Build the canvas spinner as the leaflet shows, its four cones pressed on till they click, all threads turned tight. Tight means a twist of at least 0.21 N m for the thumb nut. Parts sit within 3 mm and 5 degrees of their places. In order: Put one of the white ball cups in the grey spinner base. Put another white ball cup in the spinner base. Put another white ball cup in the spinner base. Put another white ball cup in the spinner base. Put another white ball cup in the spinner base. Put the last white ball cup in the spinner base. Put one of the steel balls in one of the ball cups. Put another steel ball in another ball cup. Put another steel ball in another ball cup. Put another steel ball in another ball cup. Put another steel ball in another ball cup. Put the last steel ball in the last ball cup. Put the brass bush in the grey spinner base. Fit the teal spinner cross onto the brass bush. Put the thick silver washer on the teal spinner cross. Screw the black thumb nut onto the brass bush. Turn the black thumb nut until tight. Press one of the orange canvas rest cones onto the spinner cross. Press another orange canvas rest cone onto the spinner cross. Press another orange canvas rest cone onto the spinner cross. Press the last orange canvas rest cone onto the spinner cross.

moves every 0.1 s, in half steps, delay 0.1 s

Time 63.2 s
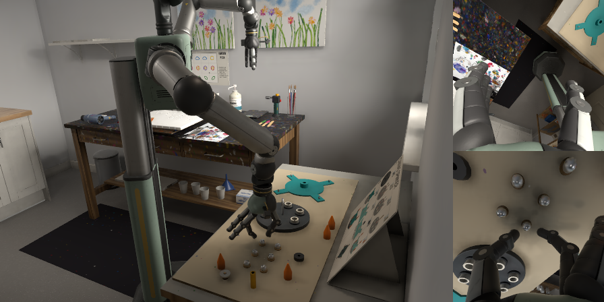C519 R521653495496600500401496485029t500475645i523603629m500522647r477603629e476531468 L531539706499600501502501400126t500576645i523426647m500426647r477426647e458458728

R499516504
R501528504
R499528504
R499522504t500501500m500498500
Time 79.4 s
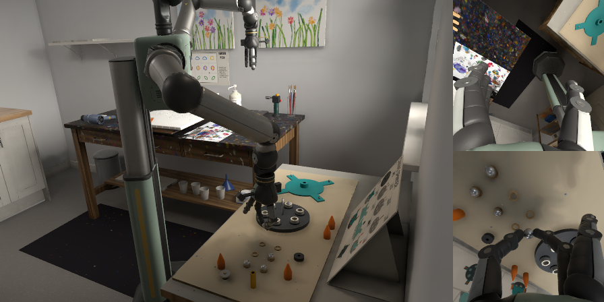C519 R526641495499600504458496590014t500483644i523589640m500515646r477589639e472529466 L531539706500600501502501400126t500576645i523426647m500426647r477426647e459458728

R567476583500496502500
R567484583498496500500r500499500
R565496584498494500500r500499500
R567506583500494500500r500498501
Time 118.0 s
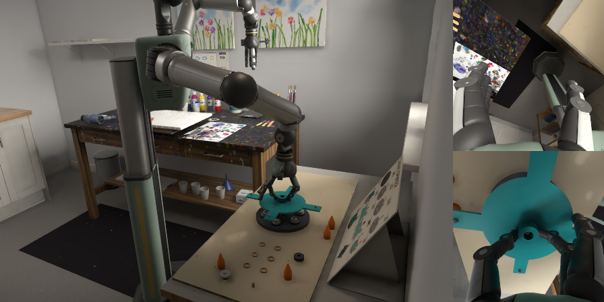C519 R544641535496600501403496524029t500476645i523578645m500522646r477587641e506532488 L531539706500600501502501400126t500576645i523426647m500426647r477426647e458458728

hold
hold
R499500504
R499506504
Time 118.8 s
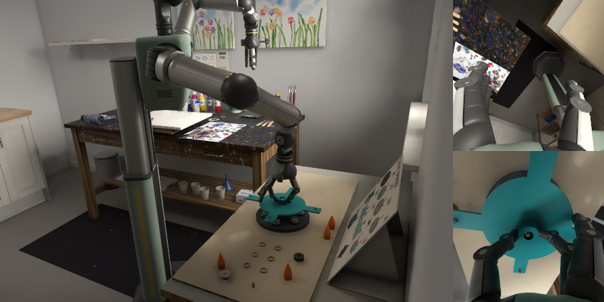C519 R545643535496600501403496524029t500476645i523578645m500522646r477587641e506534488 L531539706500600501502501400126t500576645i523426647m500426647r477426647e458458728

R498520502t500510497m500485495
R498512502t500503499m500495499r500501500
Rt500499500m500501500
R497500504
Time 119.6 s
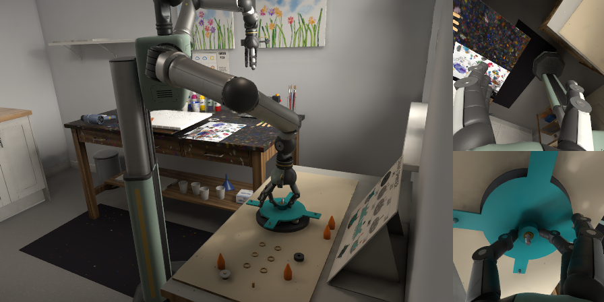C519 R544648535496600501403496524033t500474645i523578645m500525646r477588641e507536489 L531539706500600501502501400126t500576645i523426647m500426647r477426647e458458728

R498474502i500514492r500509493
R497468504t500496500i500519488m500504500r500510493
R497466504i500515490r500505496
R498478502i500511492
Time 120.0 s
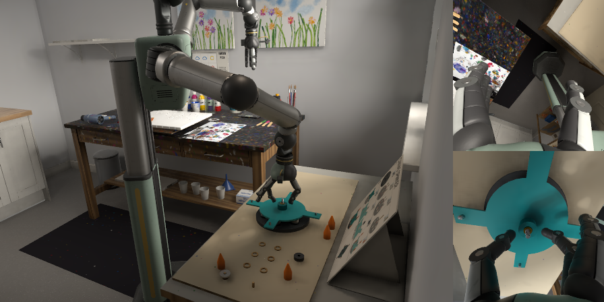C519 R544643535496600501403496524045t500468645i523590639m500531646r477593637e506534488 L531539706500600501502501400126t500576645i523426647m500426647r477426647e458458728

Ri500507494r500508493
hold
Ri500503498
Rt500499500m500501500
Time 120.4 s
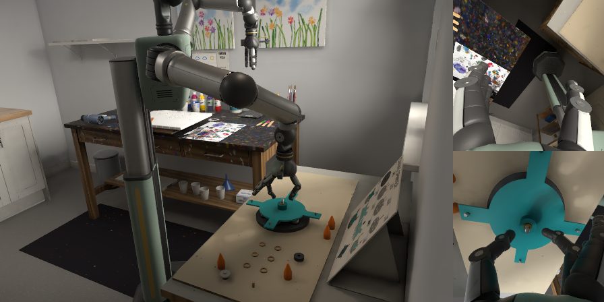C519 R544640535496600501403496524045t500468645i523601630m500531646r477600631e506533487 L531539706500600501502501400126t500576645i523426647m500426647r477426647e458458728

Rt500493502m500507502
Rt500479504m500520504
R497500504t500465502m500531502
Rt500466500m500534499
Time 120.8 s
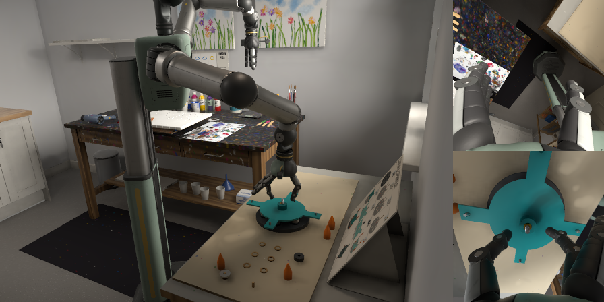C519 R544640535496600501403496524068t500457648i523603629m500543649r477603629e506533487 L531539706500600501502501400126t500576645i523426647m500426647r477426647e458458728

Rt500473496m500526496
Rm500514497
hold
hold
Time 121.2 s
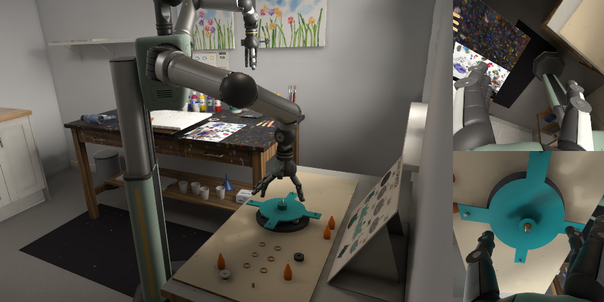C519 R544640535496600501403496524126t500427646i523603629m500573647r477603629e506533487 L531539706500600501502501400126t500576645i523426647m500426647r477426647e458458728

R491484492
R480470476t500501500m500498500
R462470451t500505500m500495500
R448482428t500508500m500492500
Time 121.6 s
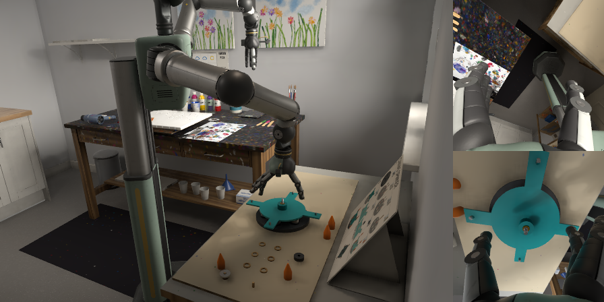C519 R542636531496600501403496524126t500426645i523603629m500572647r477603629e503531484 L532539706499600500502500400126t500576645i523426647m500426647r477426647e458458728

R439492416t500510500m500490500e415480439
R436498412t500510500m500490500
R439502416t500509500m500489500
R438506414498500500500t500507499m500489499
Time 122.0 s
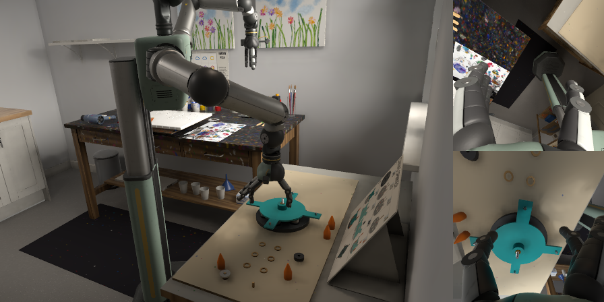C519 R529634511496600501403496524105t500437646i523603629m500560647r477603629e486527472 L531539706500600501502501400126t500576645i523426647m500426647r477426647e458458728

R440510414t500506499m500489499
R437514416t500506500m500489500
R436516414500500498500t500507500m500489496
R438518414t500508500m500489492
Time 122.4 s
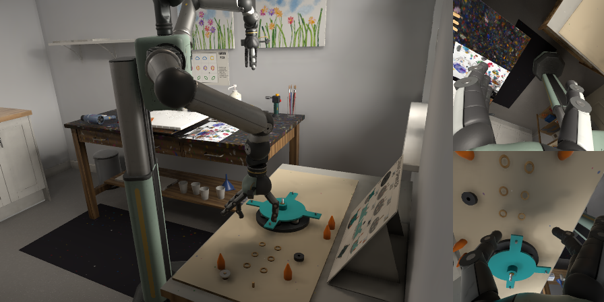C519 R516637492497600501403497524085t500444645i523603629m500547646r477603629e466525464 L531539706500600500502501400126t500576645i523426647m500426647r477426647e458458728

R438522414t500509499m500489487
R441524417t500509497m500490488
R441530417t500509494m500491492
R441536419t500509491m500496496
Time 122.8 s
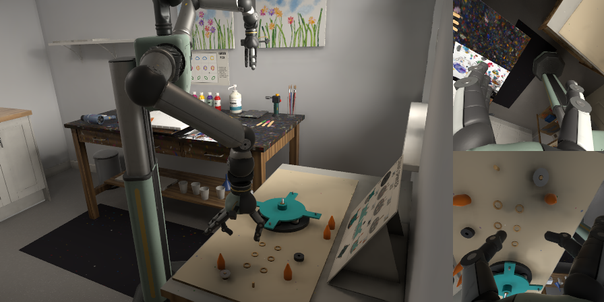C519 R503642472498600501403497524061t500454644i523603629m500532633r477603629e450522462 L531539706500600501502501400126t500576645i523426647m500426647r477426647e458458728

R449540430t500509489m500497499
R459542444498500498500t500510489
R472542465t500508494m500499500
R487534483t500503502i500499501m500493497r500498502
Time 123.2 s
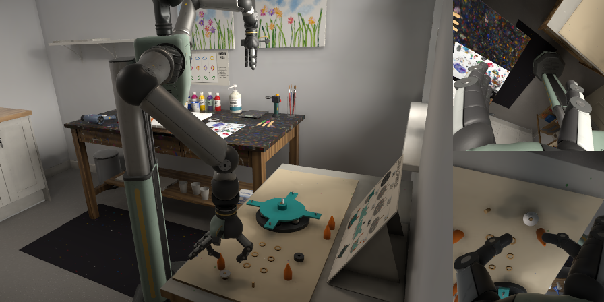C519 R493651457498600501403498524044t500466632i523603629m500528631r477603629e444521462 L531539706500600501502501400126t500576645i523426647m500426647r477426647e459458728

R495520495t500495504i500500499m500500499r500501500
Rt500499498m500501500
Rt500502496
Rt500504496i500502498
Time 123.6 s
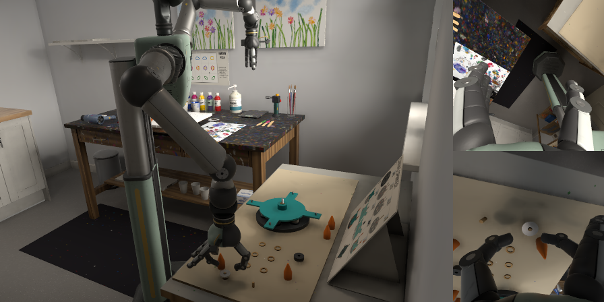C519 R492655456498600500403498524043t500466632i523600632m500527630r477602629e446522462 L531539706499600501502501400126t500576645i523426647m500426647r477426647e459458728

Rt500503499i500502498m500493498r500499500
Rt500509496i500499500m500485494r500497503
R497508504t500501500i500502498m500501501r500502498
R493522505i500505495
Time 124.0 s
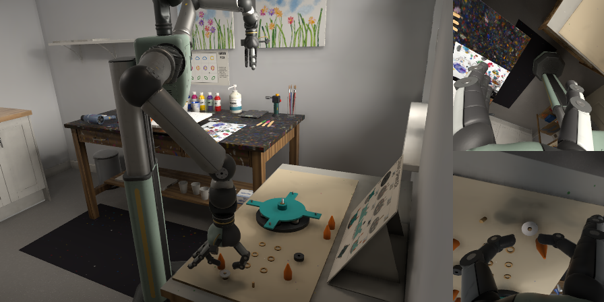C519 R492655456498600500403498524029t500472628i523596635m500519627r477599632e446522462 L531539706500600501502501400126t500576645i523426647m500426647r477426647e459458728

R491528505i500507494r500503497
R493526503
R495518503t500504500m500495500
R497508504t500508500m500491500
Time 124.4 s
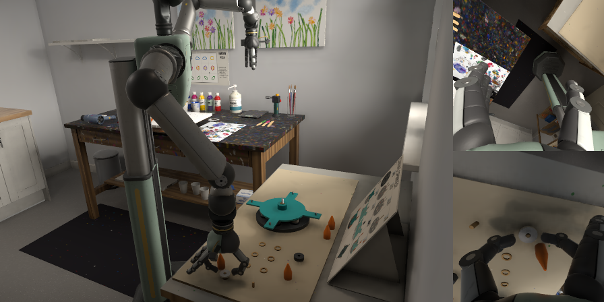C519 R491661456498600500403498524039t500470629i523600631m500527631r477602629e450524462 L531539706500600501502501400126t500576645i523426647m500426647r477426647e459458728

Rt500507500m500490500
R497500504m500495500
Rm500499500
Rt500498499i500501499m500498499
R498502502t500500498i500499501m500494497r500496503
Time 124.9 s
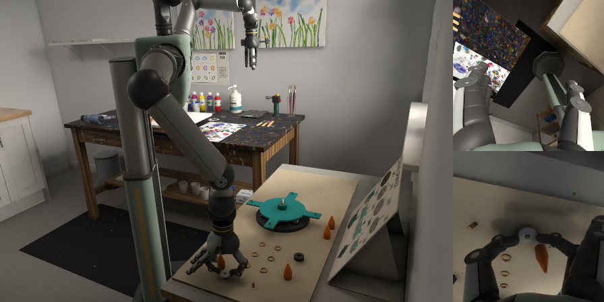C519 R491661456498600500403498524025t500477630i523601630m500519631r477602629e451525462 L531539706500600501502501400126t500576645i523426647m500426647r477426647e459458728

Ri500497503r500494505
Rt500503499i500496504m500494498r500494505
R499488504t500504499i500495504m500493498r500494505
R501468506i500494505r500494505
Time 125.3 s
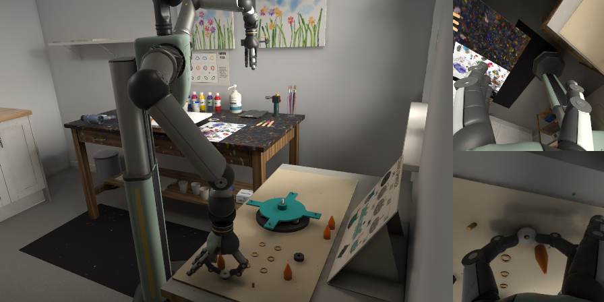C519 R491661456498600500403498524025t500475629i523598633m500518630r477597634e451525462 L531539706500600501502501400126t500576645i523426647m500426647r477426647e459458728

R509448518t500505499i500495504m500491497r500493505
R520434538500498500500t500506498i500496503r500493504
R533434556500496500500i500496502r500493504
R543444568500496502500i500497502r500493504
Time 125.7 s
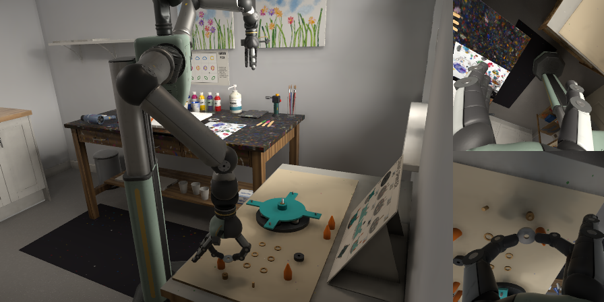C519 R494649461499600500403499523024t500475629i523591638m500517631r477589640e444521462 L531539706500600501502501400126t500576645i523426647m500426647r477426647e459458728

R549456578m500491496r500493504
R555464583500496500500i500496503r500493504
R553472582i500497502
R554476586500496500500i500499501r500496502
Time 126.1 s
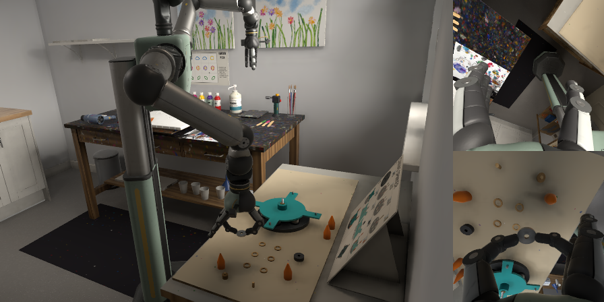C519 R506639477499600500402499520024t500476629i523588641m500517631r477581644e449522462 L532539706499600501502501400126t500576645i523426647m500426647r477426647e459458728

R556480589
R554484586500496502500e577508511
R556488589
R558490585500496500500
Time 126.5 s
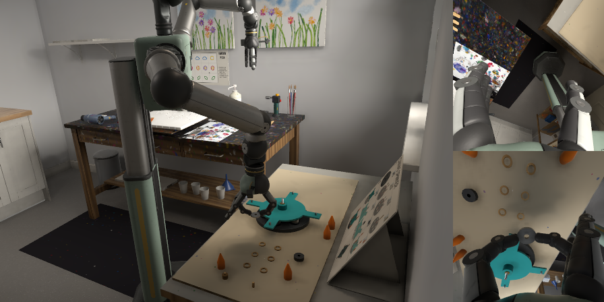C519 R518635496498600500402498517024t500476629i523587641m500517631r477578645e464525464 L531539706500600501502501400126t500576645i523426647m500426647r477426647e459458728

R556494589502496500500
R556496589502496500500
R556500587500496500500
R556506587500496500500
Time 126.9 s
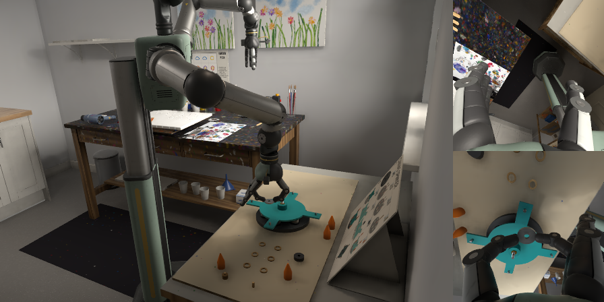C519 R531634515498600500401498515024t500476629i523588641m500517631r477578645e483527471 L531539706500600501502501400126t500576645i523426647m500426647r477426647e458458728

R551510582500496500500e571514549
R543516570498496498500e557512544
R533520554e541512535
R520522536500498500500
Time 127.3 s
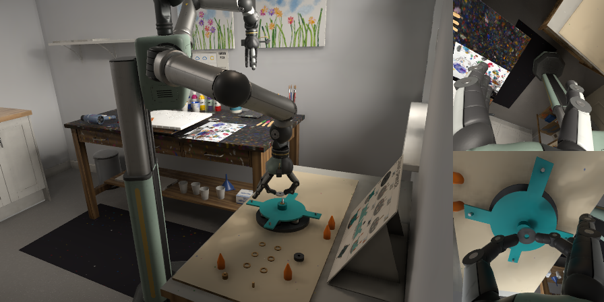C519 R542637532498600500401498512024t500476629i523588641m500517631r477578645e501530483 L532539706499600501502501400126t500576645i523426647m500426647r477426647e458458728

R509518518
R501510508
R498502502500500498500
hold
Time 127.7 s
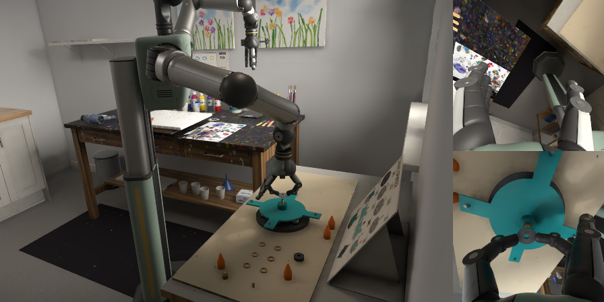C519 R544640535498600500401498511024t500476629i523588641m500517631r477578645e505533487 L531539706500600501502501400126t500576645i523426647m500426647r477426647e458458728

hold
R497508504
R496516501
R496518501
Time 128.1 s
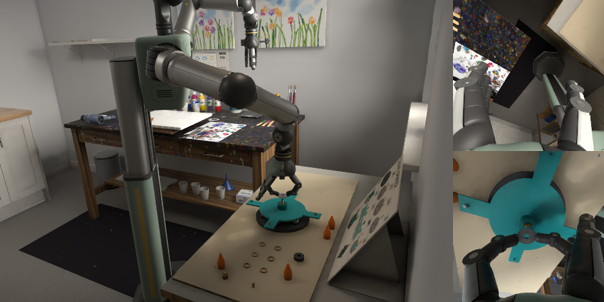C519 R544641535498600500401498511024t500476629i523588641m500517631r477578645e505533487 L531539706500600501502501400126t500576645i523426647m500426647r477426647e458458728

R498518502
R498520502
R497522504
R497516504
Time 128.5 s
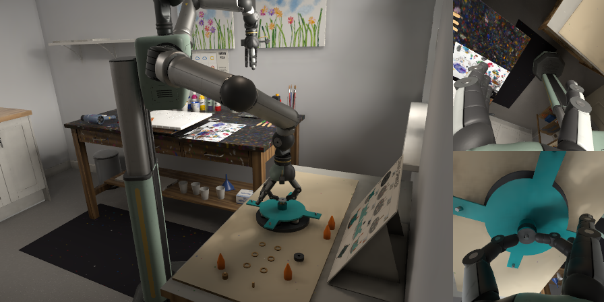C519 R544645535498600500401498511024t500476629i523588641m500517631r477578645e505535488 L531539706500600501502501400126t500576645i523426647m500426647r477426647e458458728

R497510504t500504498i500501499m500493496
R498506502t500501500i500501500m500498499
Rt500499500m500501500
hold
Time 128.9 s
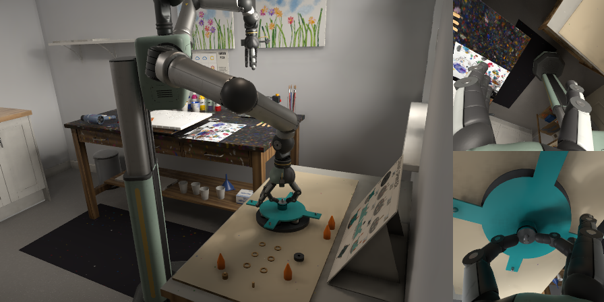C519 R544647535498600500401498511024t500475630i523589640m500517631r477578645e506536488 L531539706500600501502501400126t500576645i523426647m500426647r477426647e458458728

Rt500498500i500499501m500502500
Rt500497500i500505496m500506500r500509495
Rt500495500i500505496m500508500r500514492
Ri500511492m500508500r500516491
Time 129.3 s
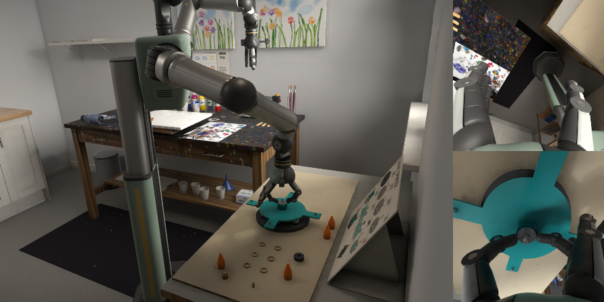C519 R544647535498600500401498511030t500474629i523589640m500521631r477582643e506536488 L531539706500600501502501400126t500576645i523426647m500426647r477426647e458458728

Ri500511492m500505499r500515490
Rt500500499i500509493r500511492
Ri500505496
Rt500501500i500503497r500504496
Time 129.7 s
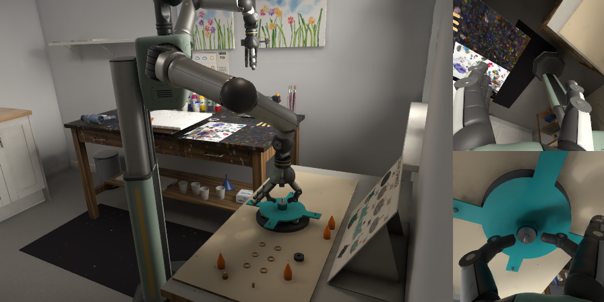C519 R544647535498600500401498511038t500471629i523600632m500527631r477599632e506536488 L531539706500600501502501400126t500576645i523426647m500426647r477426647e458458728

hold
Ri500502498
Ri500504497
hold
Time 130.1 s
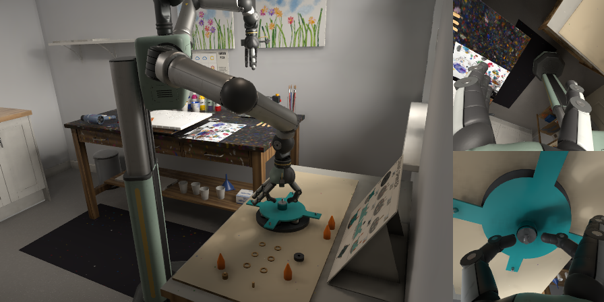C519 R544647535498600500401498511038t500471629i523600632m500527630r477602630e506536488 L531539706500600501502501400126t500576645i523426647m500426647r477426647e458458728

Ri500502498
R497498504
R497494504
R498480502
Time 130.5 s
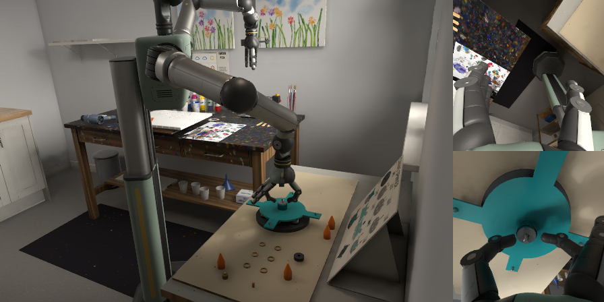C519 R544647535498600500401498511038t500471629i523603629m500527630r477602629e506536488 L531539706500600501502501400126t500576645i523426647m500426647r477426647e458458728

R498468502
R497476504
hold
hold
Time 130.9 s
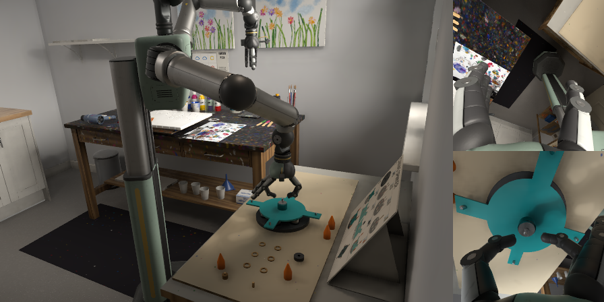C519 R544642535498600500401498511038t500471629i523603629m500527630r477602629e505534487 L531539706500600501502501400126t500576645i523426647m500426647r477426647e458458728

hold
Rt500498502i500499501m500502502
Rt500490510i500492506m500512510
Rt500473517i500482513m500529517
Rt500460514i500476515m500535514
Rt500462507i500479512m500530507
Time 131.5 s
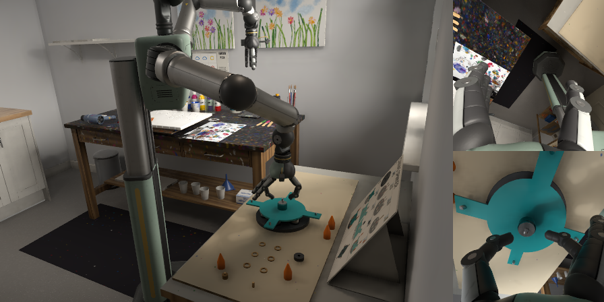C519 R544642535498600500401498511060t500462638i523595635m500540641r477602629e505534487 L531539706500600501502501400126t500576645i523426647m500426647r477426647e458458728

Rm500516501
Rt500489498m500510499
hold
Rm500504499
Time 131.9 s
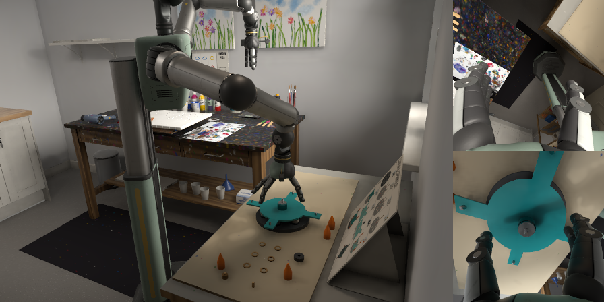C519 R544642535498600500401498511126t500425645i523575646m500570648r477602629e505534487 L531539706500600501502501400126t500576645i523426647m500426647r477426647e458458728

R498492498500496500500i500499500
R500476486500492500500
R500472465500484500500t500503500i500496500m500497500
R500480443500472500500t500507500i500493500m500493500
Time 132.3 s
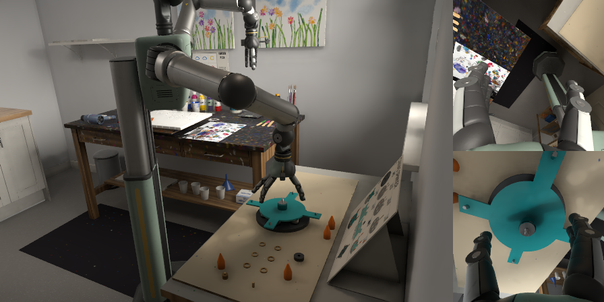C519 R544640533498600500400498508126t500425645i523574647m500574647r477602629e504532486 L531539706499600501502501400126t500576645i523426647m500426647r477426647e458458728

R501490423500466500500t500510500i500491500m500490500
R503498413500464500500t500511500i500490500m500490500
R503504411500464500500t500509499i500490499m500490499
R504508407500464498500t500507499i500489499m500490499e464490473
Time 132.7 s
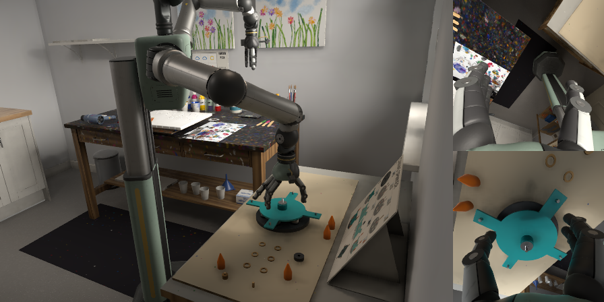C519 R545637517498600500401498484111t500434646i523564647m500563647r477602629e496529479 L531539706500600501502501400126t500576645i523426647m500426647r477426647e458458728

R504514405500462498500t500506500i500489500m500489500e469492478
R504516407500464498500t500506500i500489500m500489500
R502522407500464500500t500507500i500489500m500489500
R500528409500462500500t500508500i500489500m500488500
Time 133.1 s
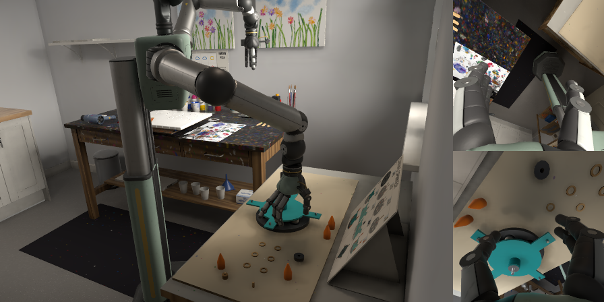C519 R546640496499600500410499457091t500442645i523551647m500551647r477602629e490527474 L531539706500600501502501400126t500576645i523426647m500426647r477426647e458458728

R502532417500464498500t500509500i500489500m500488500
R502538427498466498500t500509500i500488500m500488500
R501540447498472498500t500510500i500488500m500489500
R499538471500482500500t500510500i500495500m500495500
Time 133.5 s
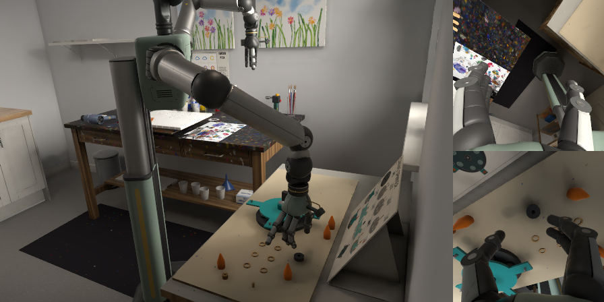C519 R547647477499600500425500434069t500450645i523537647m500537647r477602629e488529474 L531539706500600501502501400126t500576645i523426647m500426647r477426647e458458728

R498528489500492500500t500510500i500495500m500495500
Rt500509500
Rt500510500
Rt500502500i500498500m500498500
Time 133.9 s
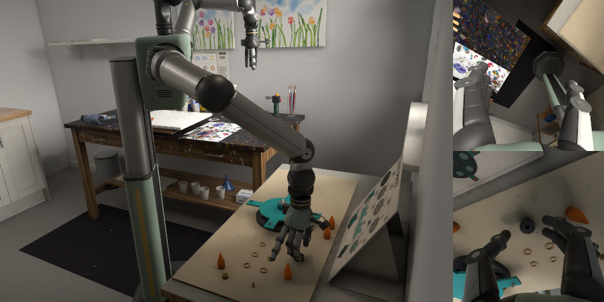C519 R548653472499600500431500428051t500461645i523530647m500530647r477602629e490532475 L531539706500600501502501400126t500576645i523426647m500426647r477426647e458458728

Rt500505499i500495499m500495499r500497503
Ri500499500m500499500r500501500
R498502502t500502499
R500514502t500503500i500502500m500502500
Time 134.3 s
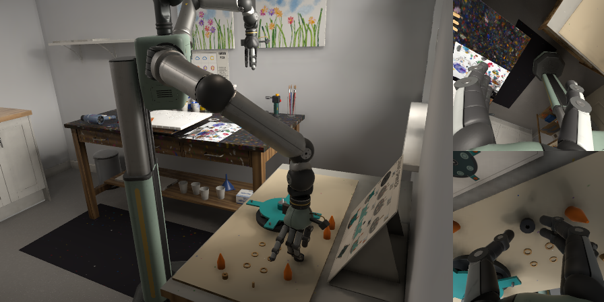C519 R548653472500600500430500428043t500466645i523527646m500527646r477602630e490532475 L531539706500600501502501400126t500576645i523426647m500426647r477426647e458458728

R499526504m500502500
R499528504i500501500
R498522502i500499500m500499500
R498512502t500504500i500496500m500496500
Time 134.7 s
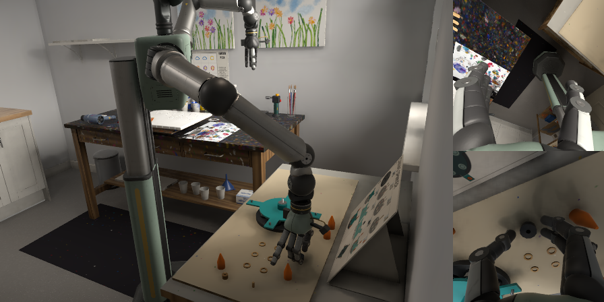C519 R548658472499600500430500428042t500469645i523528646m500529646r477601630e492534477 L531539706500600501502501400126t500576645i523426647m500426647r477426647e458458728

R495504503t500505500
Ri500496500m500496500
Rt500505500i500496500m500496500
Rt500505500i500496500m500496500
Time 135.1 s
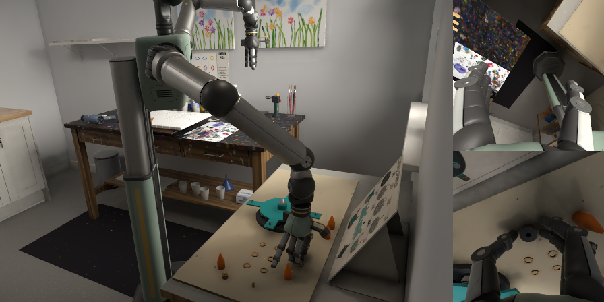C519 R548659472500600500430500428034t500473645i523525646m500525646r477601630e493535478 L531539706500600501502501400126t500576645i523426647m500426647r477426647e458458728

Ri500496500m500496500
Ri500499500m500498500r500501499
Rt500506498i500496499m500495499r500499501
Rt500511496i500493498m500491497r500495504
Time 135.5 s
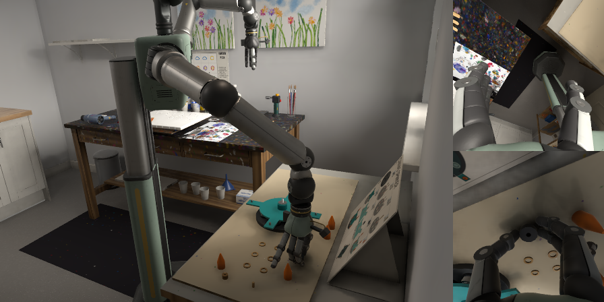C519 R548659472500600500430500428029t500476645i523521646m500522647r477601631e493535478 L531539706500600501502501400126t500576645i523426647m500426647r477426647e458458728

Rt500511496i500493498m500490497r500493506
Rt500511496i500493498m500488496r500493506
R495500503t500510497m500487496r500494505
Rr500494504
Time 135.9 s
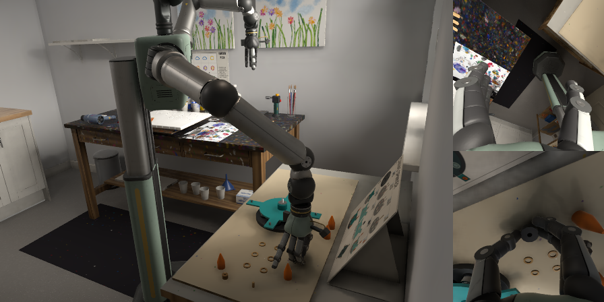C519 R548659472500600500430500428026t500479644i523514644m500523647r477595636e493535478 L531539706500600501502501400126t500576645i523426647m500426647r477426647e458458728

Rm500486496
hold
Rm500487496r500496502
R497488506t500508498i500501500r500495503
